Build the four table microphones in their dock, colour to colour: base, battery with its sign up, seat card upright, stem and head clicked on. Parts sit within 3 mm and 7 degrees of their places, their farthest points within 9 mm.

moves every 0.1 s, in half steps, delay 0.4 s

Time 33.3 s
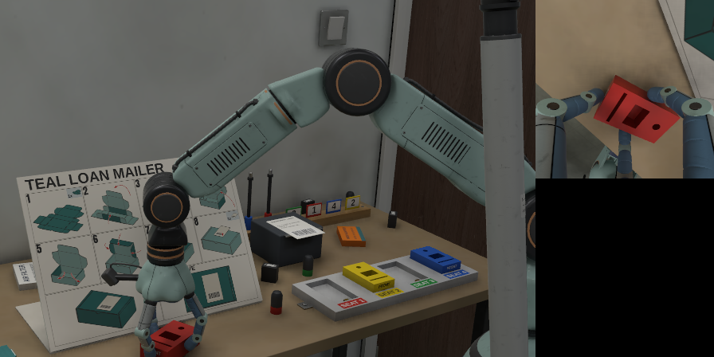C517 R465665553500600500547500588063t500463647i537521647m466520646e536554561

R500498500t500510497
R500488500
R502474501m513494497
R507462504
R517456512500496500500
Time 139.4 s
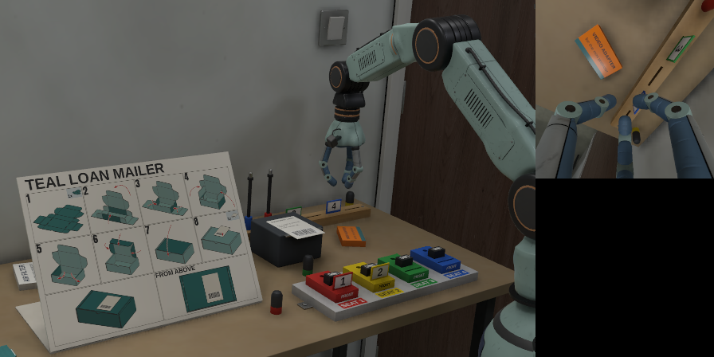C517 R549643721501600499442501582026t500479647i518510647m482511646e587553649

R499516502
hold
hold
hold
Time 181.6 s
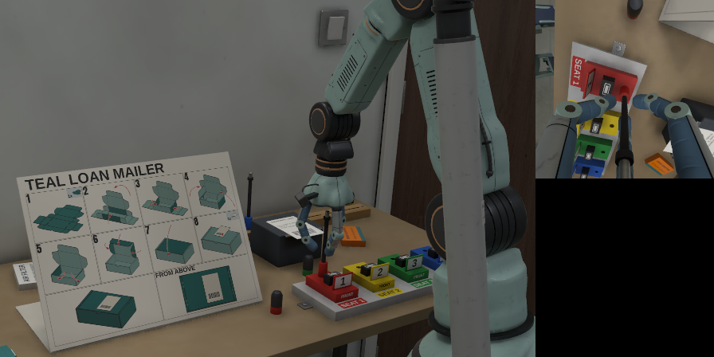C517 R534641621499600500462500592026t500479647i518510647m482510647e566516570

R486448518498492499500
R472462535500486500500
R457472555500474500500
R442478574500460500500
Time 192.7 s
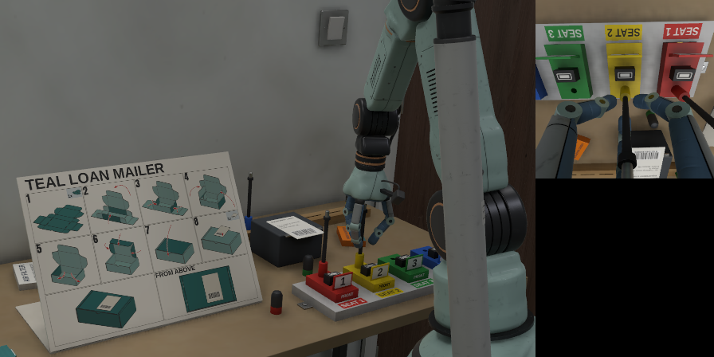C517 R554642634498600501400498493025t500480646i518510646m482510647e568517576

R491444510
R480458521
R462470538499500497500
R446476554
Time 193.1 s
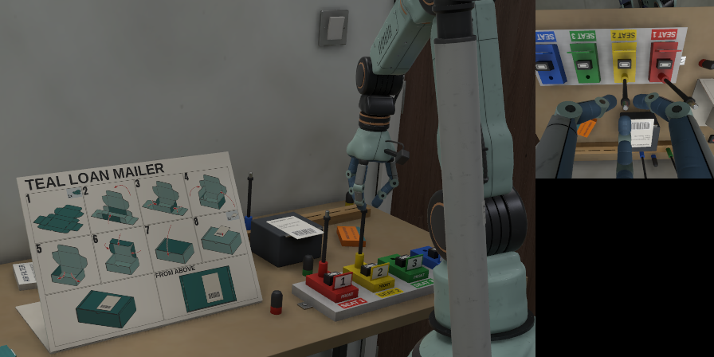C517 R554623634498600501400498493026t500480646i518510646m482511647e572514563

R435484563
R429490569
R426494572
R426496572
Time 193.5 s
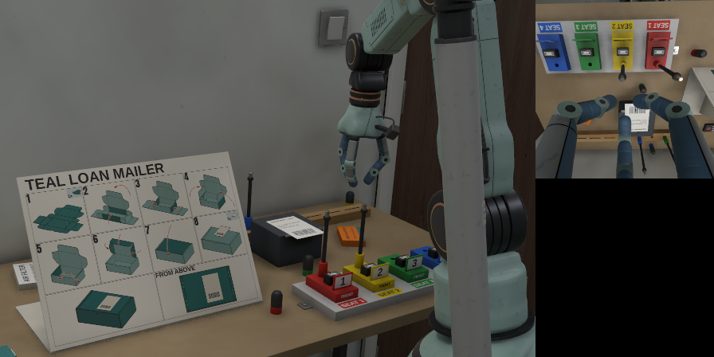C517 R546615642500600500400500493026t500480646i518510646m482511647e570515568

R426500570
R426502572
R426504572
R428506573502500501500
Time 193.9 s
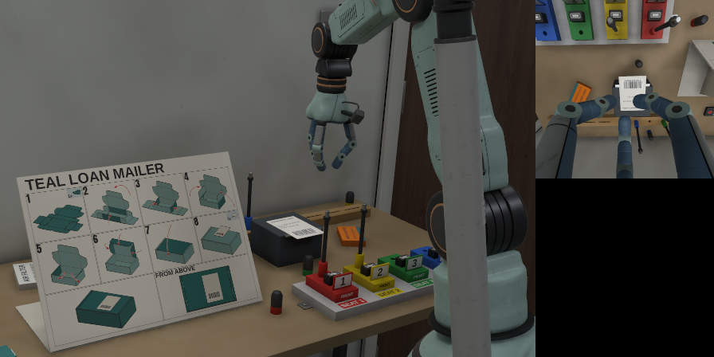C517 R530613657500600499400500493026t500480646i518510646m482511647e563520584

R428510571
R428514571
R432520566
R438526560502500501500
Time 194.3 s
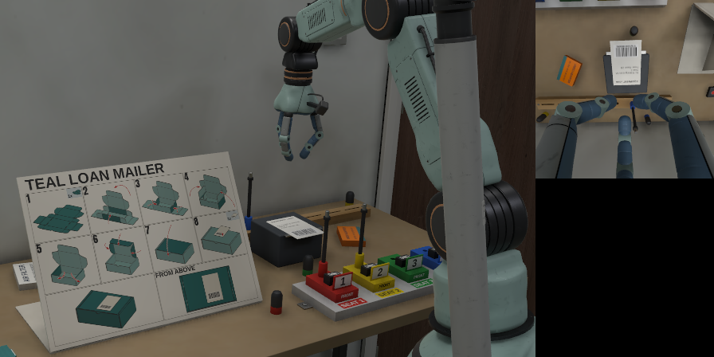C517 R516613671500600499400500492026t500480646i518510646m482511647e556528595

R454530544
R472534527
R487534515
R496530507
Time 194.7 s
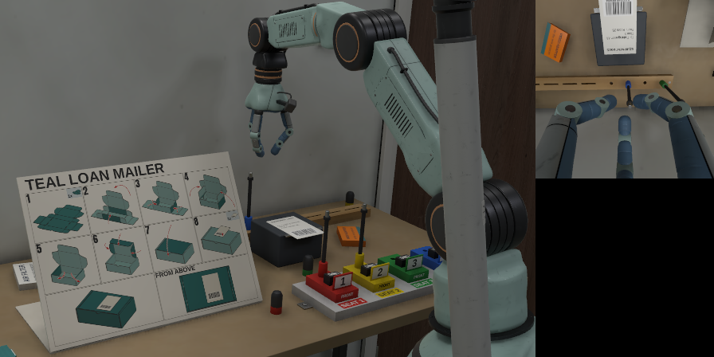C517 R499618687501600500400500492026t500480646i518510646m482511647e544549614

R499516502
R500504500
hold
hold
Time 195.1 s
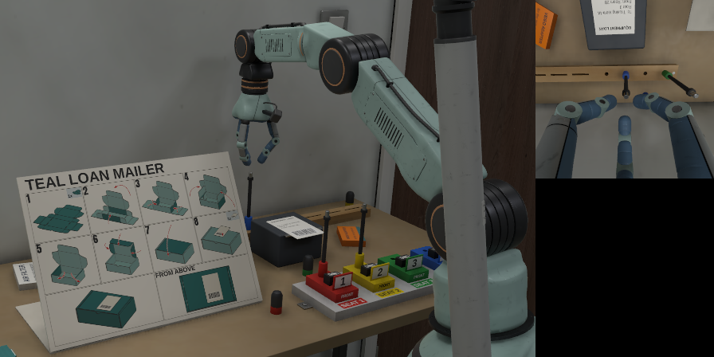C517 R495625691500600500400500492026t500480646i518510646m482511647e541557618

R501506498
R501514496
R501522496
R501530498
R500542500
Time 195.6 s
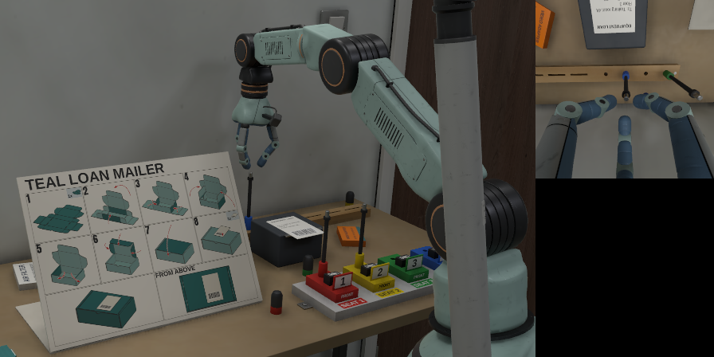C517 R495626691500600500400500492026t500480646i518510646m482511647e541556618

R500554500
R500562500
R500560500
R500550500
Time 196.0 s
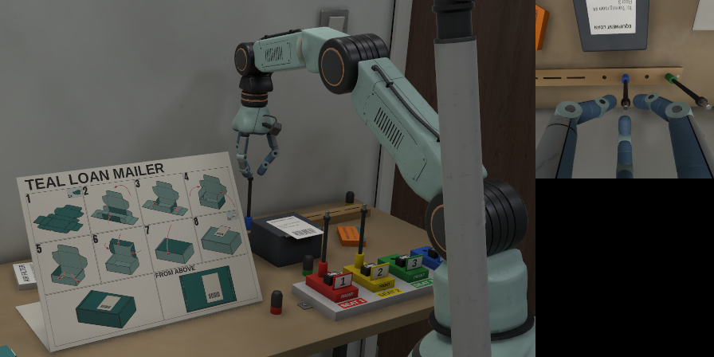C517 R495631691500600500400500492026t500480646i518510646m482511647e541556618

R501540498m501499500
R501526498t500503499i495497498m505497498
R500514500t500499500i499500500m501500500
Rt500503499i496498498m504498498
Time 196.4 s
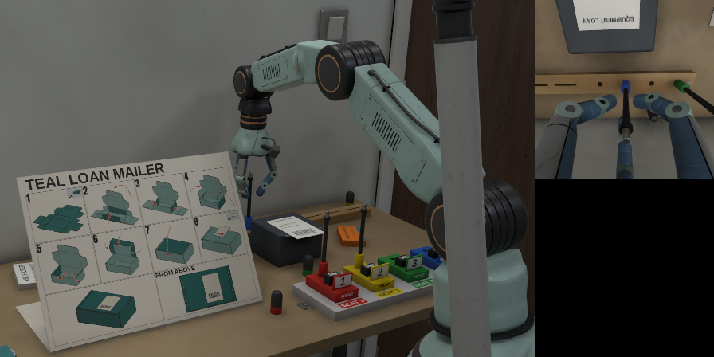C517 R495645691500600500400500492026t500480646i518510646m482511647e539560620

Rt500498501i502501501m499501501
Rt500502499i498498499m503498499
Rt500503501i499499501m502499501
Ri498499501m503498501
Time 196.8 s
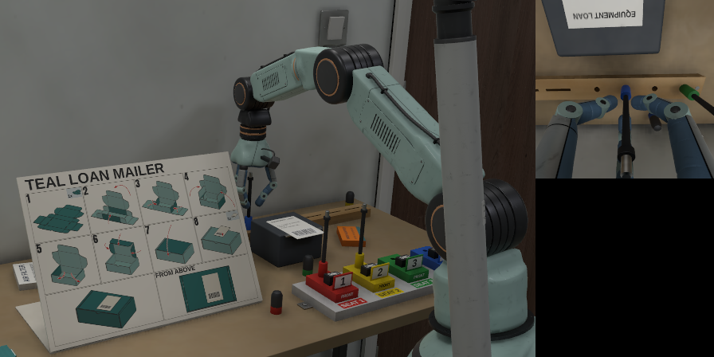C517 R495649691500600500400500492022t500480646i516509646m484509646e539562620

Rt500503501i498499501m502498501
Rt500505500i497498500m504498500
Rt500505500i496498500m504497500
Rt500505500i496498500m504498500
Rt500505500i496498500m504497500
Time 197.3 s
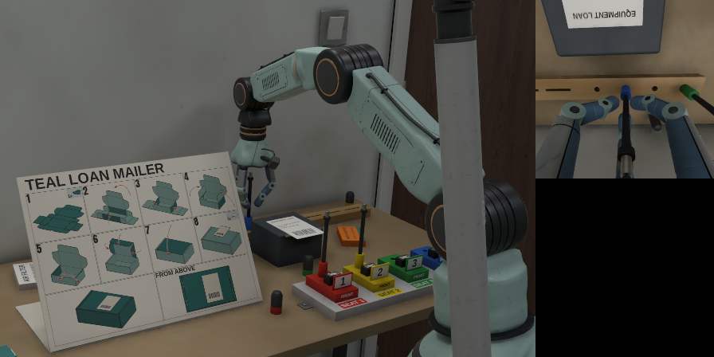C517 R495649691500600500400500492016t500484647i514508646m487507647e539562620

Rt500505500i496498500m503499500
Rt500501499i498499499m503499499
Rt500504497i494496496m507496495
Rt500507495i490494493m511493492
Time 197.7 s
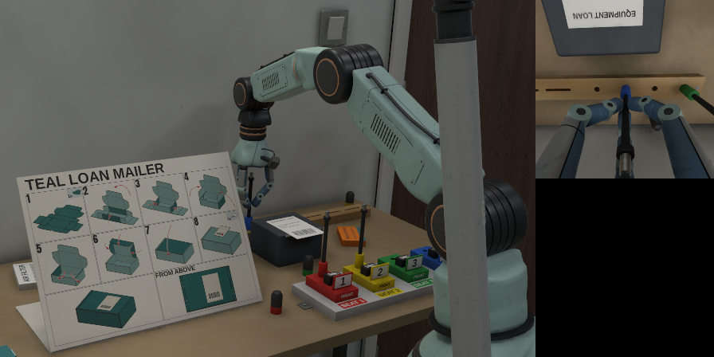C517 R495649691500600500400500492006t500490647i511506647m491505647e539562620

R498498499t500509495i488494493m512493493
R498486499t500508496m511495494
R500472500
R506456500
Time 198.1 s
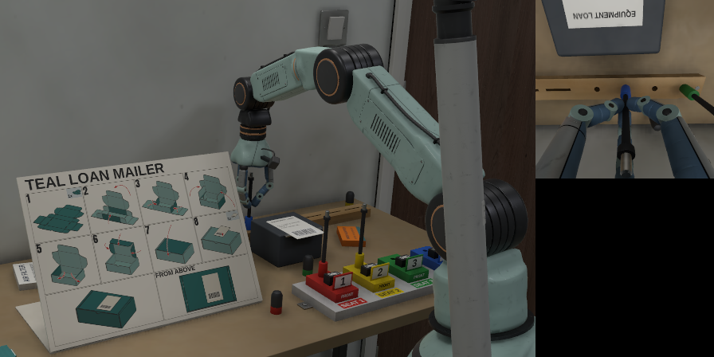C517 R495649691500600500400500492004t500491646i510505646m492504646e539562620

R513442498
R532432494
R553432486
R574438480
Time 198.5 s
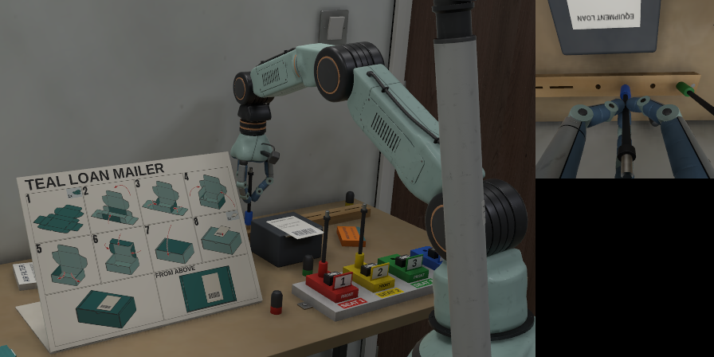C517 R496643691500600500400500492003t500491646i510505646m492504646e540559619

R588448476
R595460472498500499500
R599474469
R603484469
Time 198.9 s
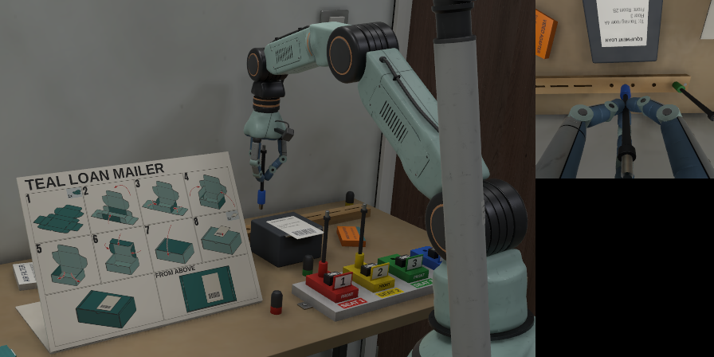C517 R506629688500600501400500492003t500491646i510505646m492504646e547547613

R605492469
R603498469
R601502468498500499500
R601504468
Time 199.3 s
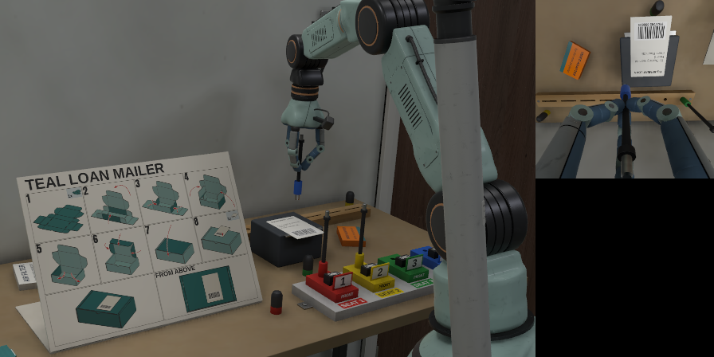C517 R528623682499600500400499492003t500491646i510505646m492504646e557533604

R601508468500500500500
R603510469
R601512468
R601516468
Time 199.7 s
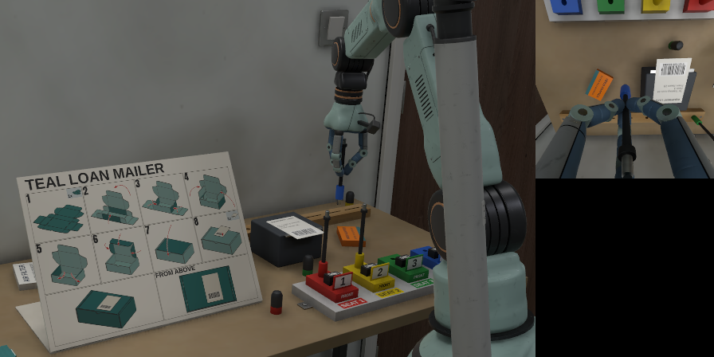C517 R551623675499600500400499492003t500491646i510505646m492504646e566526597

R599520469
R594524472
R584530475498500499500
R561536482
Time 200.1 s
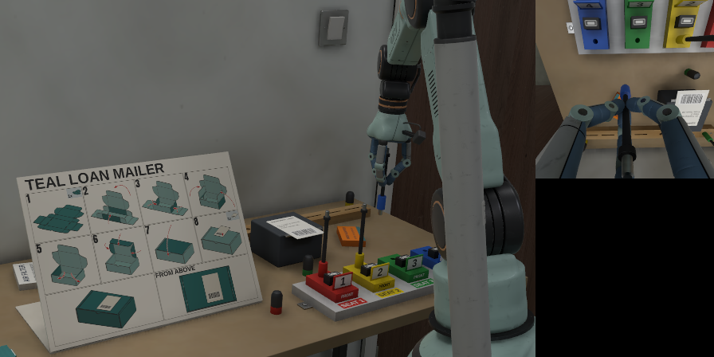C517 R573626668498600501400498492003t500491646i510505646m492504646e572522592

R537540489
R518538496
R505534497
R500520500
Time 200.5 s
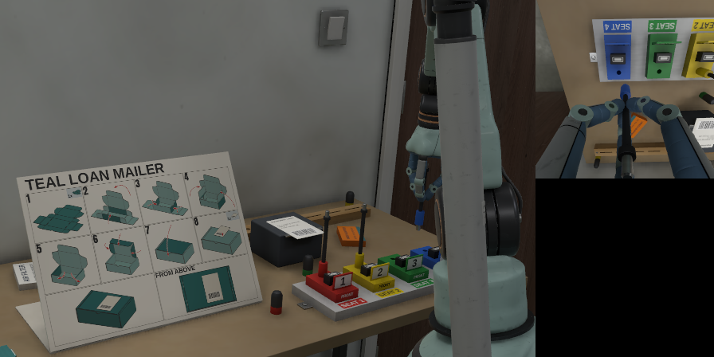C517 R591633663498600500400498492003t500491646i510505646m492504646e577521593

hold
hold
R497502501
R497506501
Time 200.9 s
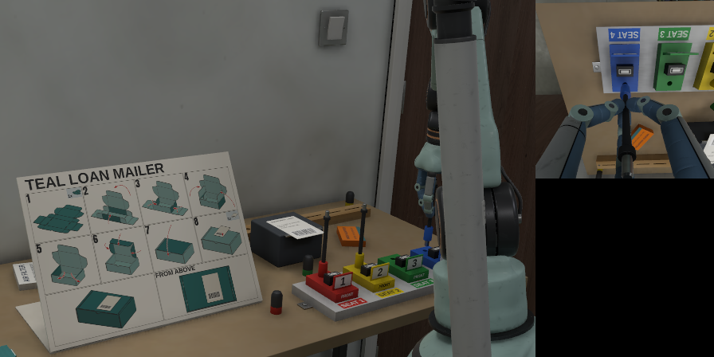C517 R593640662499600500400499492003t500491646i510505646m492504646e578523596

R499508502
R499508502
R499508502
R500508500
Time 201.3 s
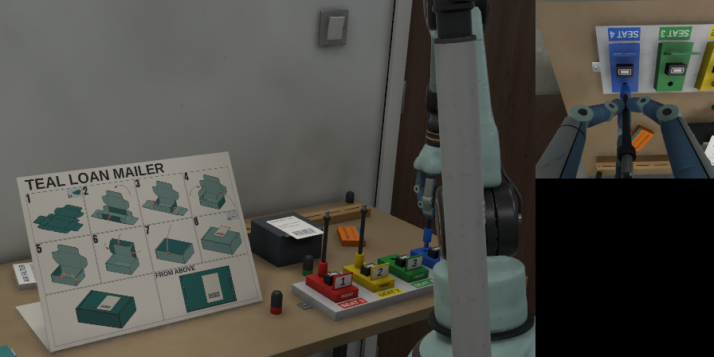C517 R593640662499600500400499492003t500491646i510505646m492504646e578523597

R500508500
R500508500501500498500
hold
hold
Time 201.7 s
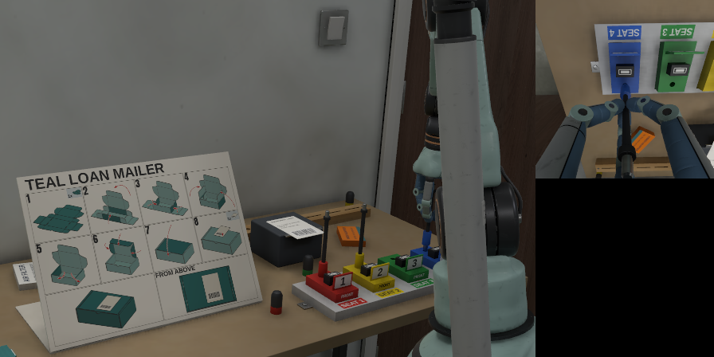C517 R593642662499600500400499492003t500491646i510505646m492504646e578524598

Rm512496494
hold
hold
R500506500
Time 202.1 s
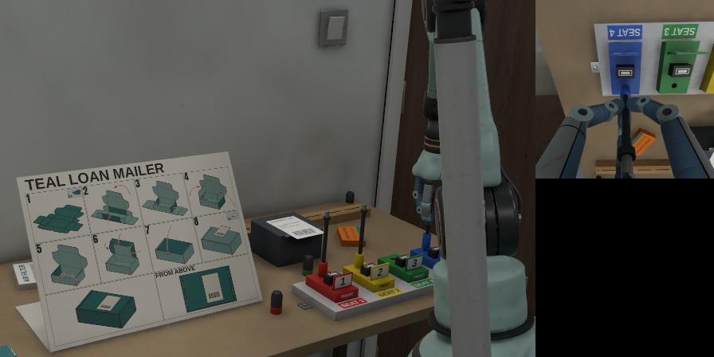C517 R593643662500600500400500493003t500491646i510505646m492504646e578524599

R500514500t500505497i491496495m509497495
R500520500t500502499i497498498m503499498
R501522498t500499500i501500500m499501500
R499526497t500498500i502501500m498501500
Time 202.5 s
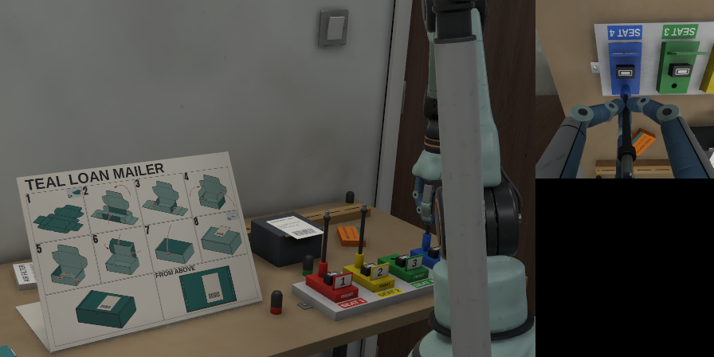C517 R593644662500600500400500492003t500491646i510505646m492505646e578524599

R498530499t500498500
R499526502
R500522500
R501522498
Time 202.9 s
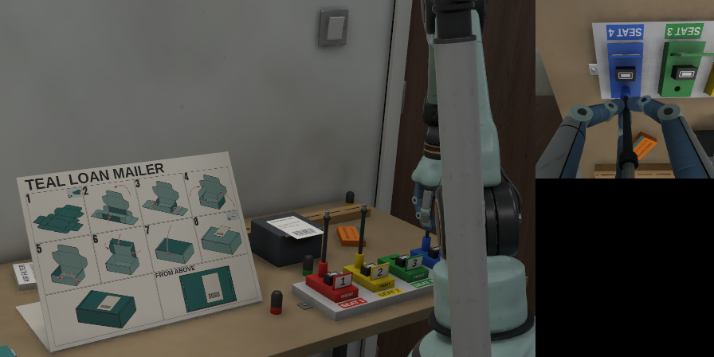C517 R593648662500600500400500492007t500490646i512506646m491506646e578526601

R500528500
R500532500i498499500
R501536498
R499538496
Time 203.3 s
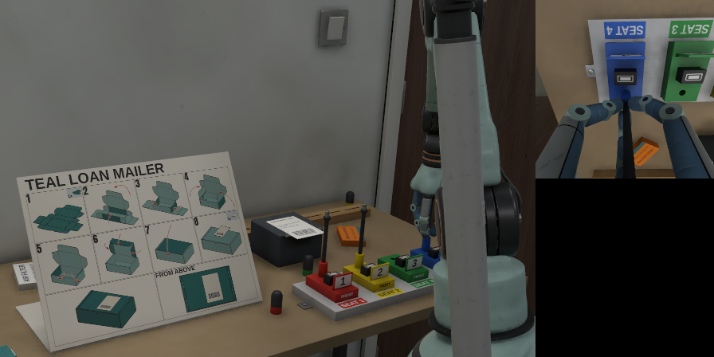C517 R593651662500600500400500493008t500489646i512506646m490506646e578527604

hold
hold
R501526496t500494500i503502499m494504500
R501514496t500491501i506505500m492505501
R501500498t500492501i507505500
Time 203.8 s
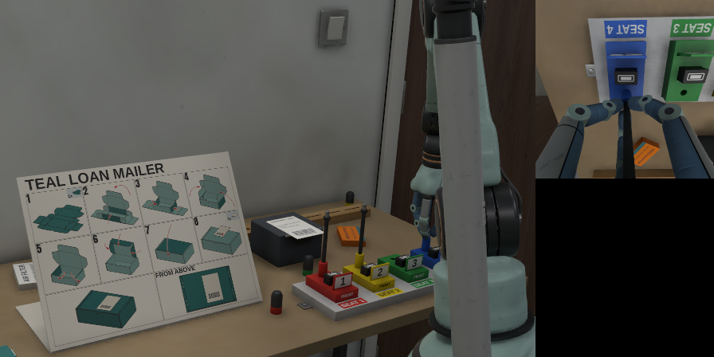C517 R593651663500600500400500492008t500489646i512506647m490506646e578527604

R499484497i504503500m496502500
R498452499t500498500i502501500m498501500
R500422500503500499500
R500406500
R502404501
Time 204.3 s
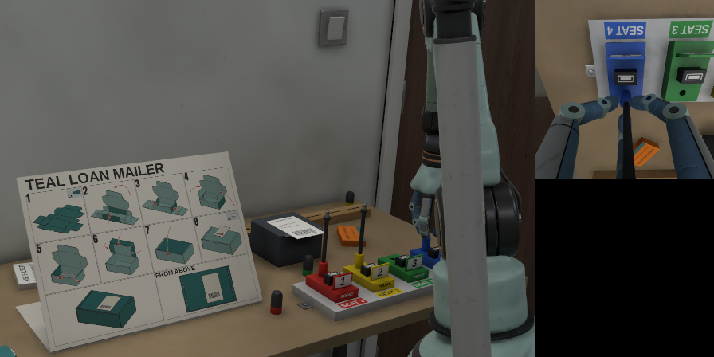C517 R593651662500600499400500492024t500480647i517510646m483510647e578527603

R499414502
R497430501
R485446501
R469460505
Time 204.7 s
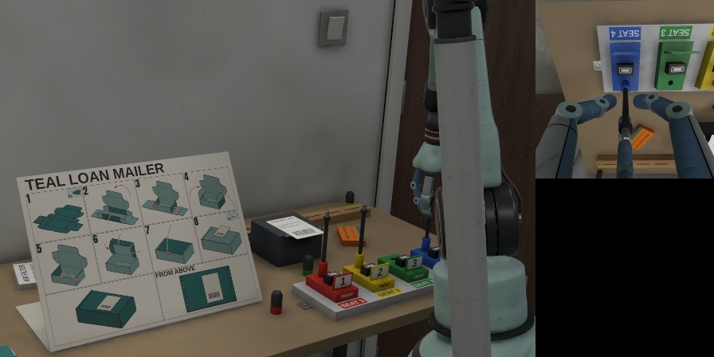C517 R593633662500600501400500492026t500479647i518511646m482511647e577521591

R442470508
R418476511
R404482510
R399488511
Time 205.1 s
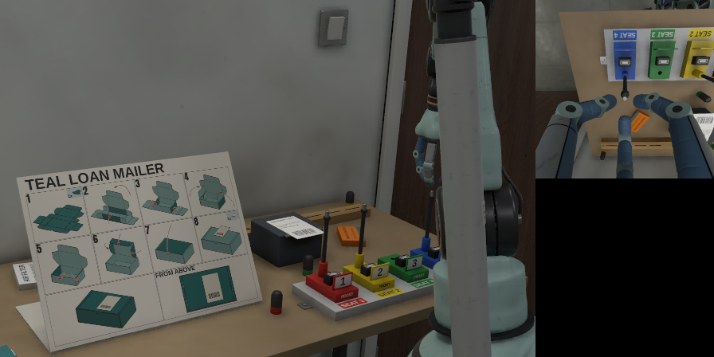C517 R591619662500600501400500492026t500479647i518511646m482511647e576518585

R395492512
R394494514
R394496514
R395498512
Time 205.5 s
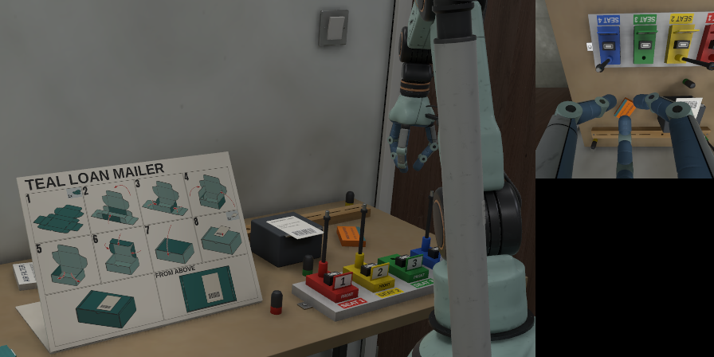C517 R573614664501600501400501492026t500479647i518511646m482511647e572519584

R397500512
R397500512
R395500512
R397502512
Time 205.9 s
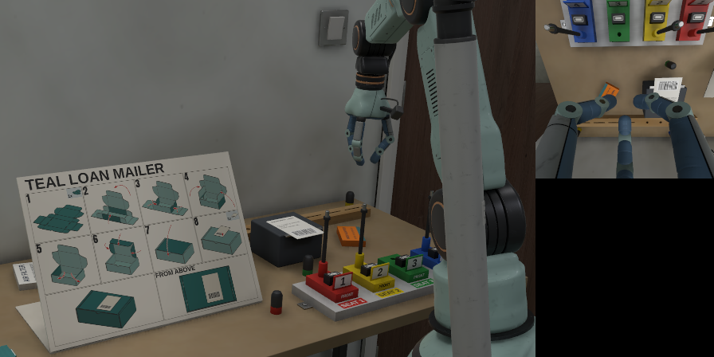C517 R549613667501600500400501492026t500479647i518511646m482511647e566521588

R394504514
R397506512
R395506512
R397508512
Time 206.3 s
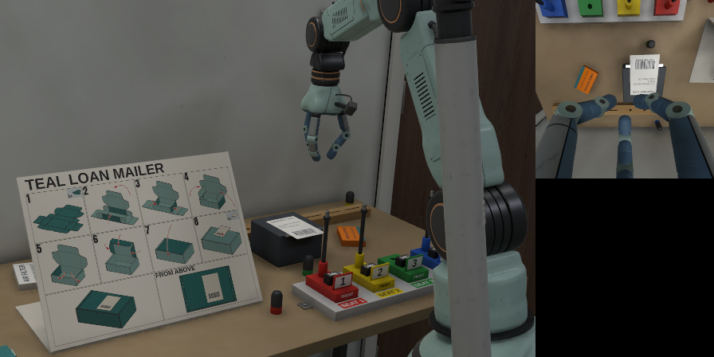C517 R526613670501600500400501492026t500479647i518511646m482511647e558527594

R397512512
R399514511
R404518510
R410524510
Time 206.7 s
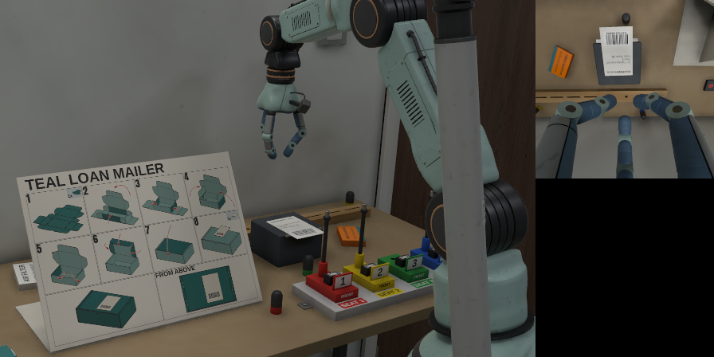C517 R503613672501600500400501492026t500479647i518511646m482511647e547536602

R432532509
R456536506
R478534503
R493528502
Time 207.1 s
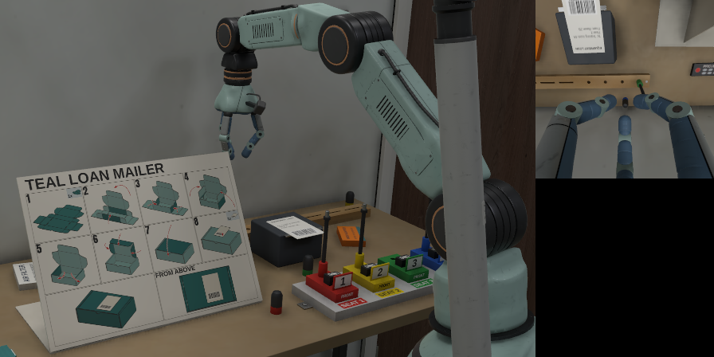C517 R481617675501600500400501492026t500479647i518511646m482511647e535552609

R498518499
hold
hold
hold
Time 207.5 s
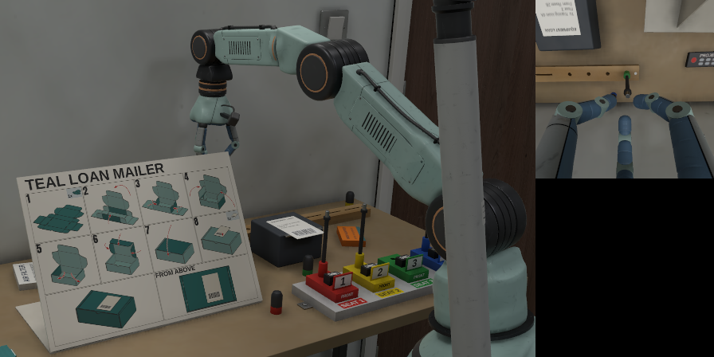C517 R473624676500600500400500492026t500479647i518511646m482511647e531559611

R501506498
R501514496
R499522496
R499530497
